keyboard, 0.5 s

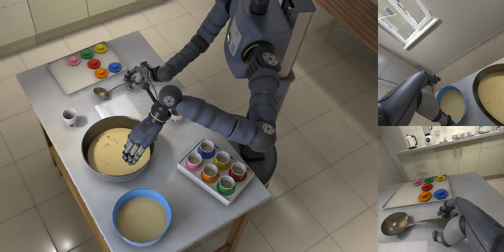R -166 1500 1331, -66 71 -24, -28 7 96, 38, tips 15 20 125, 24 74 126, 6 74 125, -10 40 66, -22 39 60. L -69 1185 777, 0 100 0, 76 0 65, 96, tips 15 12 123, 21 -106 124, 4 -106 125, -13 -107 122, -28 -104 102. Base. Camera 1522, 6 80 59, 100 -8 0

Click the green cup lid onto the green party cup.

R> r58
